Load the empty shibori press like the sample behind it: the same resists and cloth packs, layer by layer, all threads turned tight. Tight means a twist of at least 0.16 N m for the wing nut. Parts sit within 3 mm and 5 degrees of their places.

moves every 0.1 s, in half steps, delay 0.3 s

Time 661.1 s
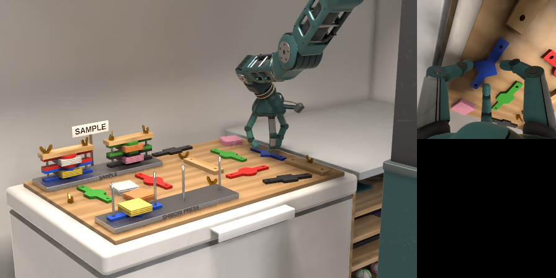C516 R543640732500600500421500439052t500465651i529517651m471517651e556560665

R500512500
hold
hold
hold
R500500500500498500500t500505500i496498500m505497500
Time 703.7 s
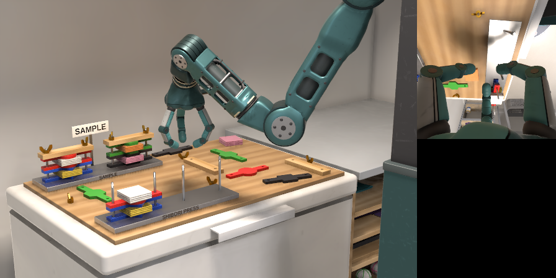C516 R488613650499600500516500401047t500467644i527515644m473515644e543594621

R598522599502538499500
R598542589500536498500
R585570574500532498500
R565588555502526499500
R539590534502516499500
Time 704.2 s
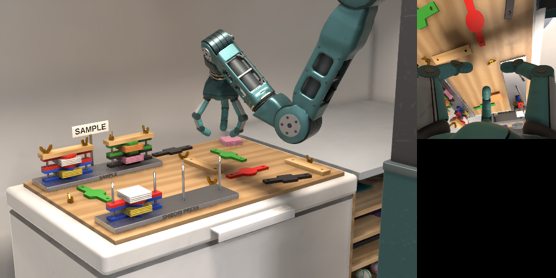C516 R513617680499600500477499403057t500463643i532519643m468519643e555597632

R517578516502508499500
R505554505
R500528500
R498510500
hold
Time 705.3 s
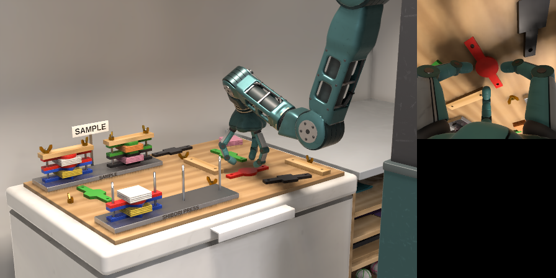C516 R526639691500600500461500408058t500463643i532519643m468519643e564599629

R500448500e500456502
R500448498e500456502
R500452498e500456502
R500456500e500456500
R500462500e500458500
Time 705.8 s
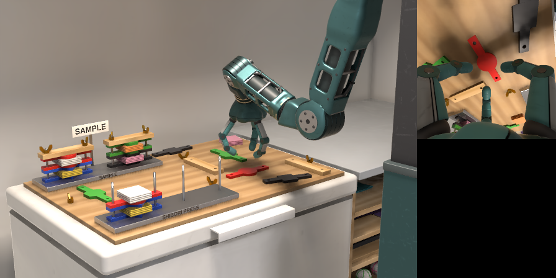C516 R526631691500600501461500408058t500463643i532519643m468519643e563592629

R500474500e502462499
hold
R500500500
hold
hold
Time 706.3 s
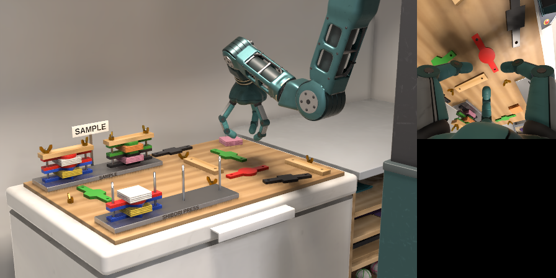C516 R526620691500600500461500408058t500463643i532519643m468519643e564580629

hold
R500504500
R502514500500500502500
R502536500
R500558500
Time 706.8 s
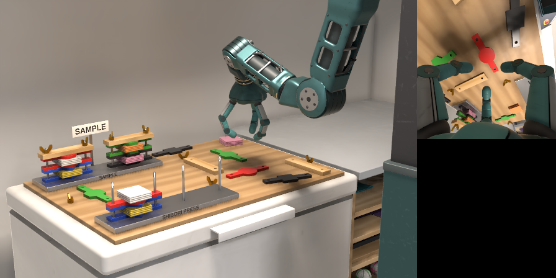C516 R526621691500600500461500408058t500463643i532519643m468519643e564581629

R500570500
R500570500
R500552500500500500500
R500528500
R500510500
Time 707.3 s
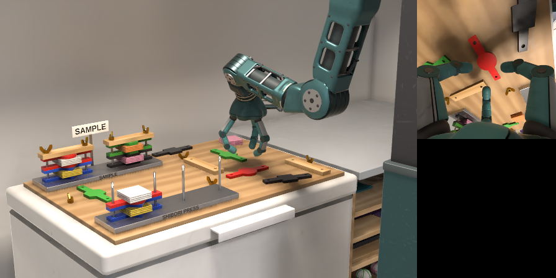C516 R526635691499600500461500408058t500463643i532519643m468519643e565581628

hold
hold
hold
R500500500
R500504500
R500508500
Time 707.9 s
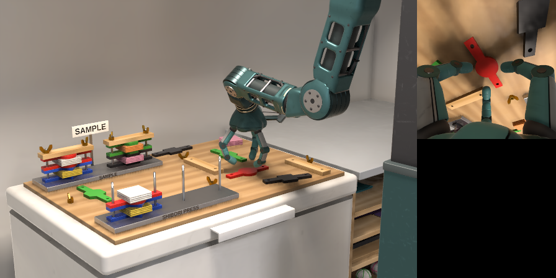C516 R526639691499600500461500408058t500463643i532519643m468519643e566581628

R500512500
R500512500
R500512500
R500510500
R500510500
R500512500
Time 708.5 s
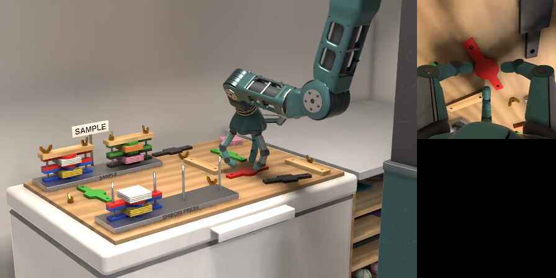C516 R526642691499600500461500408058t500463643i532519643m468519643e566581628

R500512500
R500510500
R500506500
hold
hold
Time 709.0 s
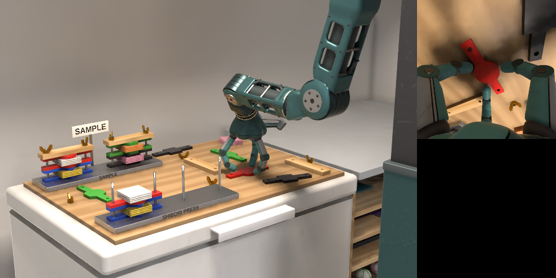C516 R526644691499600500461500408058t500463643i532519643m468519643e565581628

R500500500i499500499m500500499
R500504500500500498500t500505495i495497493m505497493
R500506500t500505494i491495494m509495494
R500506500t500509495i496498495m504498495
R500504500i497498499m503498499
R500504498t500500503i499499499m501499499
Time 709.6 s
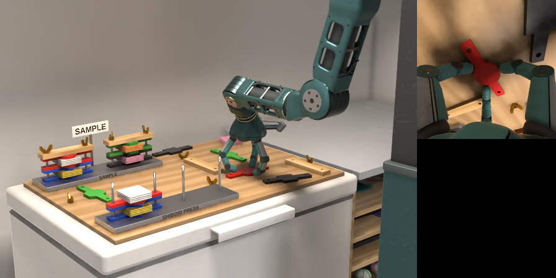C516 R526646691500600500461500408051t500466640i529517639m471517639e565581628

Rt500497504i496498499m503498499
R500504498t500498503
Rm502499499
hold
hold
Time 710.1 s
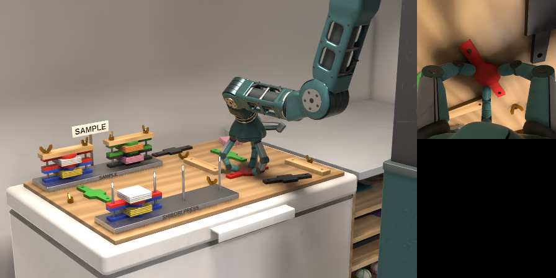C516 R526646691500600500461501408046t500468641i528516637m474515637e565581628

Rm503498499
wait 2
R495490495
R488472489
R467436474i496497498
R445406454t500502499i495497497m503498498
R419388434i494497497m504498498
R405392416t500508494i488493495m510494495
R399418404t500509492i487492494m511494495
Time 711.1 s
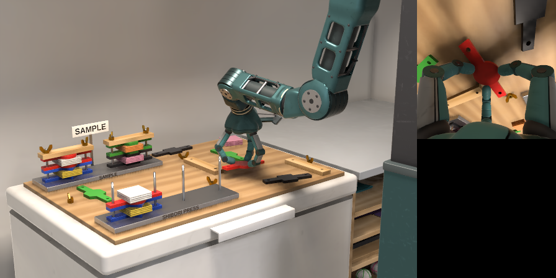C516 R520634686500600501461501408046t500467642i527516637m475515637e563581627

R401450396
R407478391t500508494i485492492m511494494
R414492387t500509495i484491491m513493493
R423498385499496504500i483490490
R428500386499492506500t500510495i482490490m514492492
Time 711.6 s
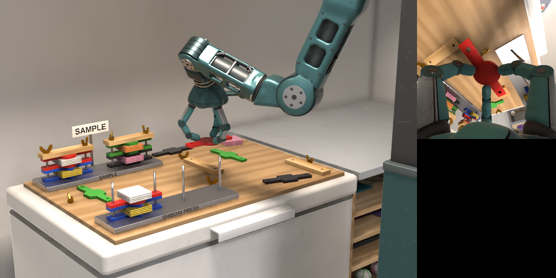C516 R497617664500600501461501408045t500469638i528516638m475514637e551578625

R427500390499490506500m515492491
R425500394499492506500t500511495i482489489
R420500397498496501500
R419500401497502497500
R427498417497508495500
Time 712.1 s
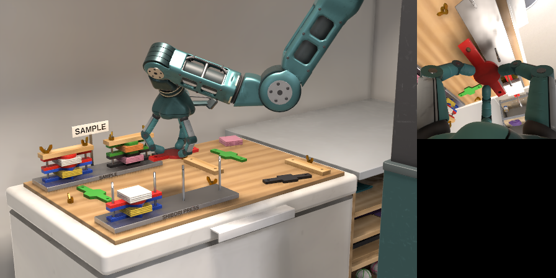C516 R477616634497600501466500406045t500469638i528516638m475514637e539573615

R443500435499510496500
R467502459499508498500
R486504480
R497510495
R500514500t500510496m516492491
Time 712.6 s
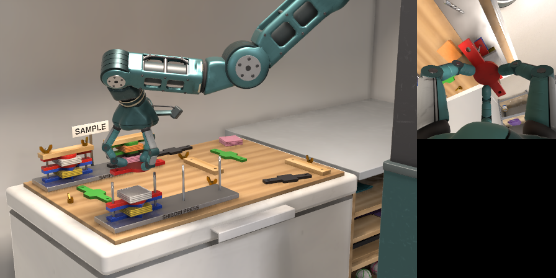C516 R459617612500600500462500408045t500469638i528516638m475514637e517556604

hold
R500504500
hold
hold
hold
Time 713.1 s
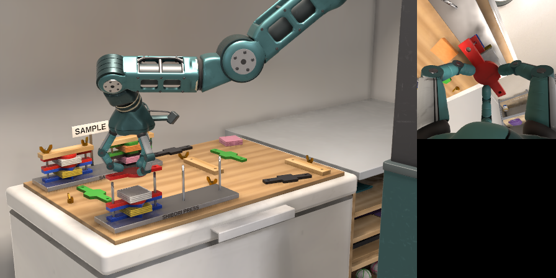C516 R458619611500600500461500408045t500469639i528516638m475514637e517555604

R500502502502500499500
R498506501502502499500
R496508499
R498510500t500509496i481489488m516492491
R500510500m516492490
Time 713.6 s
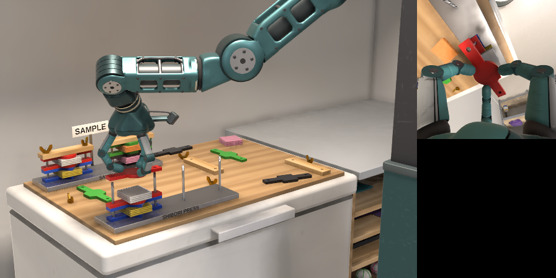C516 R458620611501600501461501408045t500469639i528516638m475514637e516554603

R500512500m516492490
R500512500m516492490
R500512500m516493490
R500512500m516493490
R500510500m516493490
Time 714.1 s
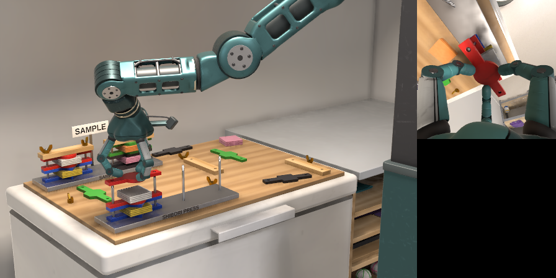C516 R458622611501600501461501408045t500469639i528516638m475514637e515552603

Rm516493490
Rm516493490
Ri481490487m516493490
Rm516493490
R500502500m516493490
R500510502m516493490
R500518500m516493490
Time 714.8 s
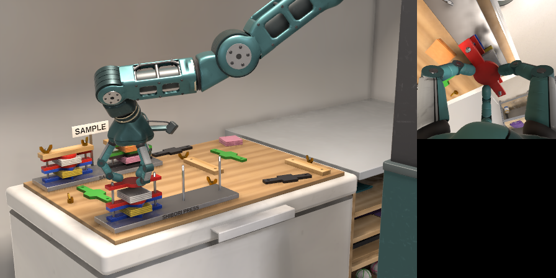C516 R458624611501600501461501408045t500469639i528516638m475514637e514552603

R500520500m516493490
R500516500m516493490
Rm516493490
R500502500m516493490
Rm516493490
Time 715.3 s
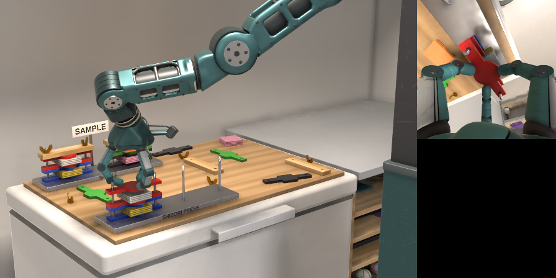C516 R458628611501600501461501408045t500469639i528516638m475514637e512550603

Rm516493489
R500502500t500506497i485492491m513495493
Rt500502499i494497498m505498498
Rt500499500i500500501m499500500
Rt500498500i501501502m499501500
Rt500497500i502501504m498501500
Rt500497500i503502505m497502500
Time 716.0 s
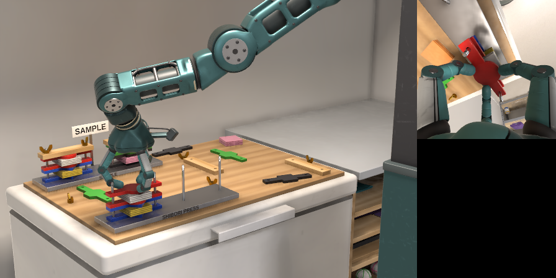C516 R458628611501600501461501408045t500469638i528516638m475514637e512549603

Rt500496503i505503508m493504505
Rt500495506i506503508m494504506
Rt500497505i503502504
Rt500499502i500500499
Rt500499501i497498495
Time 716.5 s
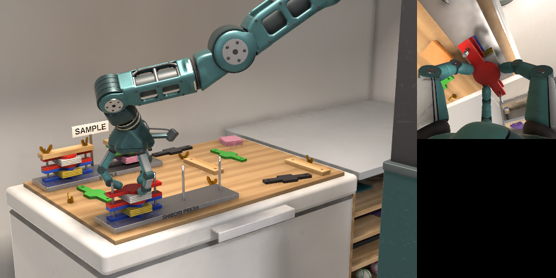C516 R458629611501600501461501408053t500465639i532518644m472516638e512550603

R500498500t500500499
R500496500
R500494502
R501490502
R505478505t500500501
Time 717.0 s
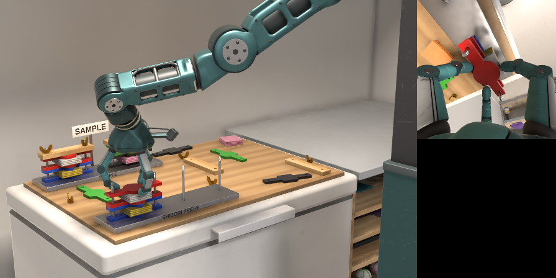C516 R458628611501600501461501408058t500463643i532519644m467519643e513550603

R510468509
R521464515500496502500
R533464524501490506500
R541464528500488508500
R554474540501490513500
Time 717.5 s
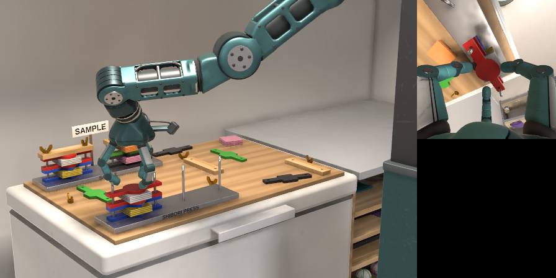C516 R459624612501600501461501408058t500463643i532518643m467519643e516554604

R573488556502494517500
R584498571503500515500
R575500582502508509500
R559500590502514500500
R547500597501520494500
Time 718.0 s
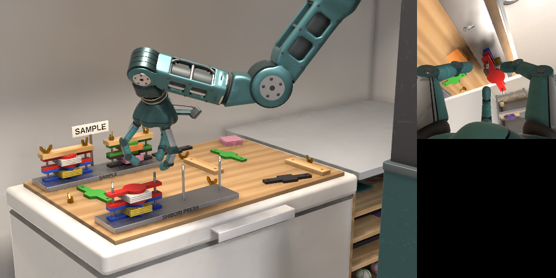C516 R473616623489599501468498405058t500463644i532518643m467519643e541574610

R541500604500522492500
R543500613498524489500
R551500621497526487500
R566500627497530487500
R583500627496528489500
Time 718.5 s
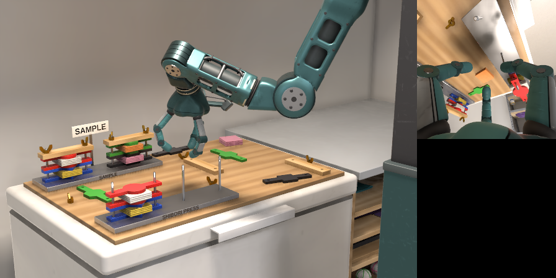C516 R488616648491600503454498411058t500463644i532518643m467519643e547577620

R601498621497522493500
R621500607499518496500
R637500588502514499500
R649500573502512500500
R656500552502512500500
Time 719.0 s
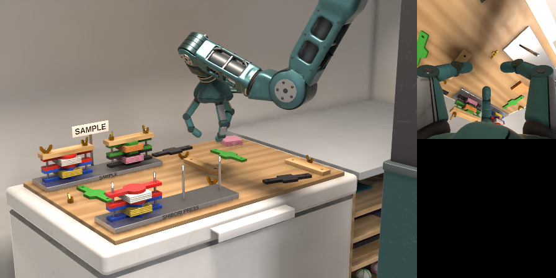C516 R506616678500600500436500423058t500463644i532518643m467519643e549576631

R653504532502512499500
R644518518502512499500
R625538509502512499500
R598564503500510498500
R567582502500506498500
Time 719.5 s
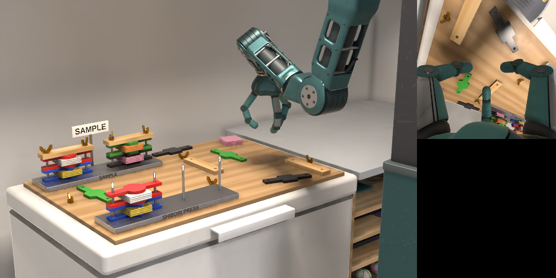C516 R544617695499600500427499431058t500463644i532518643m467519643e567581632

R537586501502504499500
R514570501
R504544501
R500520500500500500500
hold
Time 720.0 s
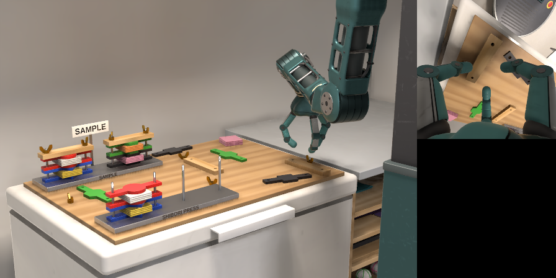C516 R568635697500600500422500438058t500463644i532518643m467519643e576583624

hold
hold
R500502500t500501499i499499499m502499499
R498506500t500504498i495497498m505497498
R498510500t500501499i499500500m501499500
R500512500t500503499i497498499m504498499
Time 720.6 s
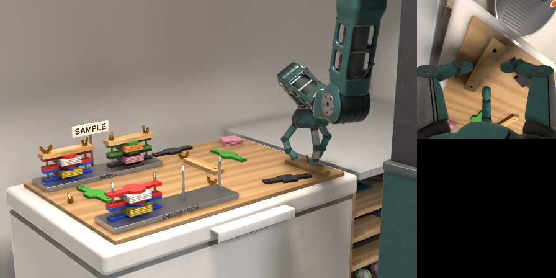C516 R568639697500600500422500438058t500463644i532518643m467519643e576583624

R500512500t500504498i495497498m505497498
R500510500t500504499i495497498
R500510500t500497500i503502500m497502500
R500512500i505503500
R500512500
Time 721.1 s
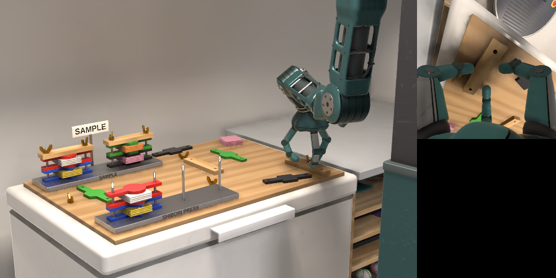C516 R568641697500600500422500438049t500467642i528516642m472516642e576583624

R500512500m498501500
R500512500t500501499
R500510500
R500506500t500500499
Rt500499500
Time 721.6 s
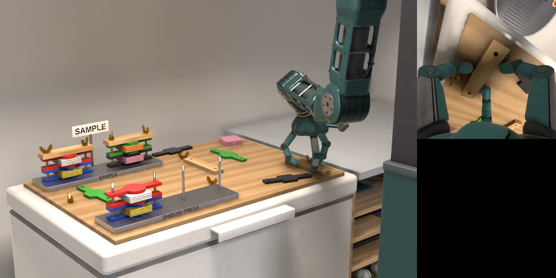C516 R568645697500600500422500438055t500464642i531518641m469518641e576583624

hold
hold
R500502500500502500500t500505496i496498496m504497496
R500504500m508495495
R500504500i496498496m504498496
R500502500i497498498m502499498
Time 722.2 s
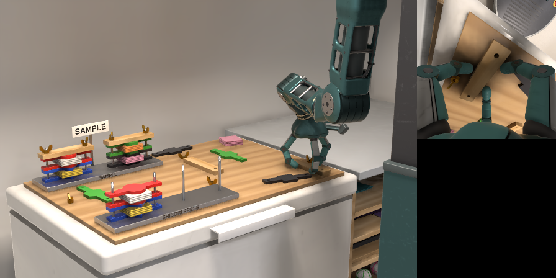C516 R568646697500600500422500438055t500464641i531518641m469518641e576583624

Rt500497503i497498499
Rt500499502i497498499m504498498
Rt500505499i492495495m510494495
Rt500513494i486492492m516491492
Rt500513493i486492492m515492492
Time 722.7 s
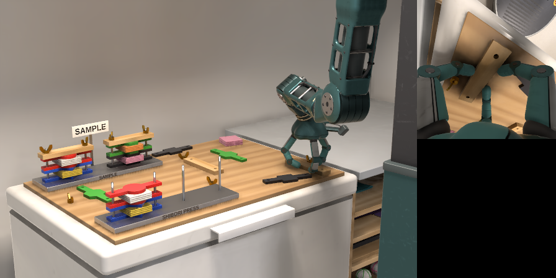C516 R568647697500600500421500438045t500467639i525515636m474515636e576583624

Rt500514491i489493494
Rt500514491i493496497m508495495
Rt500514492i497497499m505497498
Rt500511495i498498500m503498499
Rt500504499i499499500m501499499
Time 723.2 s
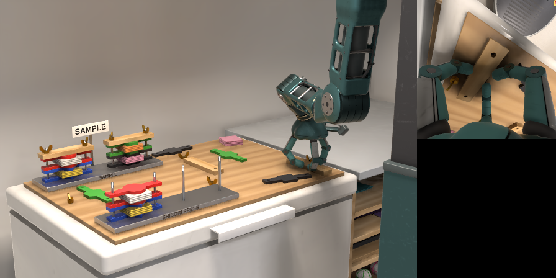C516 R568647697500600500421500438032t500465639i516510632m484509633e576583624

Rt500500501i500500499m500500499
Rt500499502i501501499m499501499
R500500500t500499503i502501500m498501500
Rt500498504i503502500m497502500
Rt500495507i507504502m493504501
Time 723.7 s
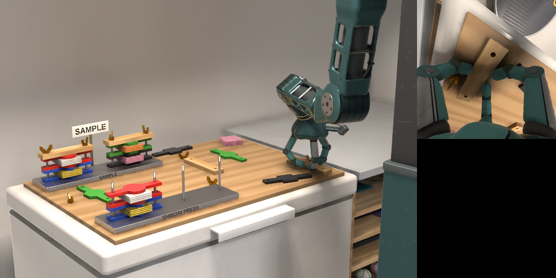C516 R568647697500600500421500438033t500464639i516509632m484509633e576583624

Rt500494507i511506507m488507507
Rt500496505i510506508
Rt500495503i507504506m492504506
Rt500499500i504502503
Rt500500498
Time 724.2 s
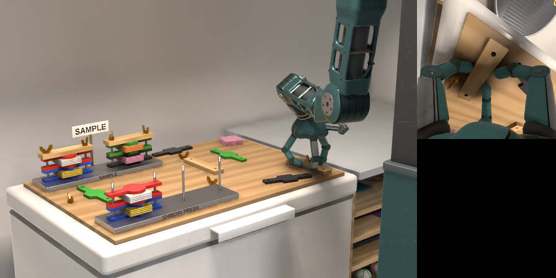C516 R568646697500600501421501438044t500463644i523513635m477513635e576583624

Rt500499498
R500504500t500496500
R500498500t500497499
R500494500t500498500
R500492500t500500501
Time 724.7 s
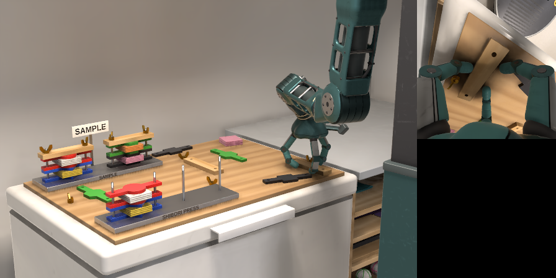C516 R568646697500600501421501438054t500464643i530518641m470517641e576583624

R500484500t500500502
R500476500t500502500
R500474500t500502498
R500476498
R500484500
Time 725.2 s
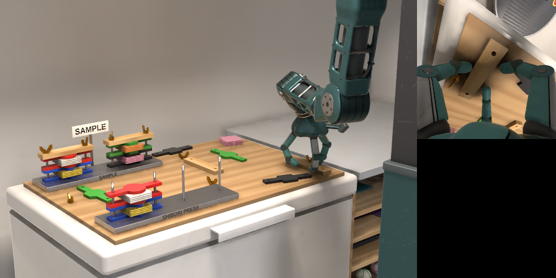C516 R568644697500600500421500438056t500462643i530518641m470518641e576583624

hold
hold
R500500500
hold
hold
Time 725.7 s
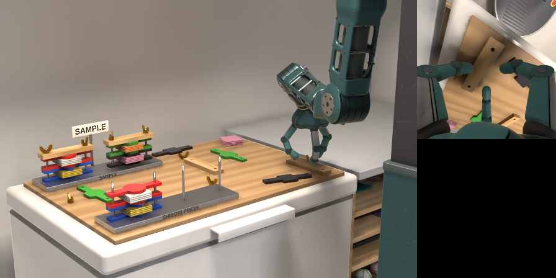C516 R568639697500600500421500438054t500464641i531518641m470518641e576583624

R502502500
R503506503500502500500
R503510503
R503510503500502500500
R503510503
R502512500
R500512500
R500512500
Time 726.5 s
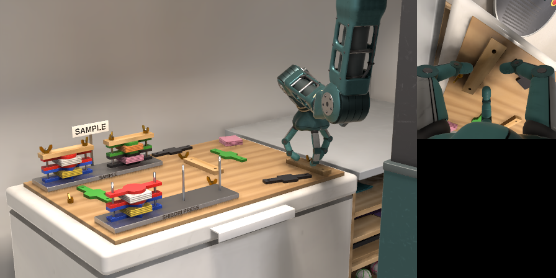C516 R569641697500600500421500439054t500464641i531518641m470518641e576583624

R500512500
R500512500
R500512500
R500508500
R500504500
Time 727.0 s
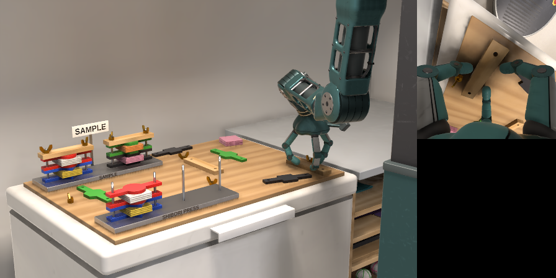C516 R569644697500600500421500439054t500464641i531518641m470518641e576583624

hold
hold
R500502500t500502498i498499497m502499497
R500504500t500508495i496498495m504498495
R500504500t500510495i496498496m504498496
R500502500t500503497i496498498m504498498
